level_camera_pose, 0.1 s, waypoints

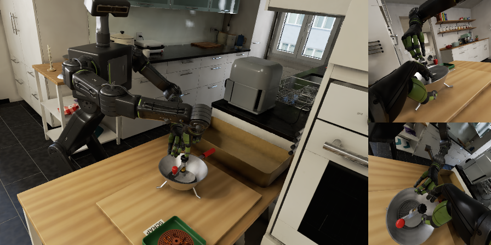R 62 517 789, -1 100 -1, -6 0 100, 43, tips 14 18 124, 24 76 125, 6 75 126, -10 40 66, -21 39 59. L 11 602 875, -18 70 -69, -42 58 69, 36, tips 15 -21 124, 24 -72 126, 6 -72 125, -10 -41 66, -21 -39 59. Base. Camera 1527, 5 45 89, 99 -10 0
R515629447499600499494500600043t500500500i500500500m500500500r500500500l500500500 L503650469482570431458558569036t500500500i500500500m500500500r500500500l500500500 B500500500

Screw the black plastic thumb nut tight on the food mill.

R515631447498600500495500600042t501501501 L503650469482570431458558570035t500497500i500503500m500502500r500500499
